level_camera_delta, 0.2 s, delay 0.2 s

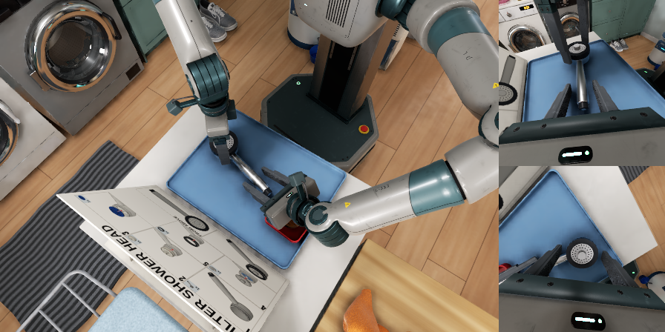R -103 760 432, 0 100 0, -13 0 99, 100. L -14 780 332, -53 58 62, 76 0 65, 53. Base. Camera 806, -4 90 43, 100 4 0

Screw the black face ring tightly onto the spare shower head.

R500490500500502500499 L500493500500498500507
